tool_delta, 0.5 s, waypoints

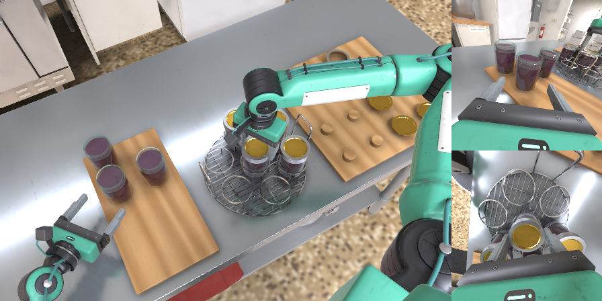R 59 776 476, -1 100 0, -85 0 53, 73. L -309 814 339, 36 24 90, 93 0 -37, 92. Base. Camera 882, -2 86 52, 100 2 0

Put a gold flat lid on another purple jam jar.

R500500502501500499511 L500501500500500500500 B500500500
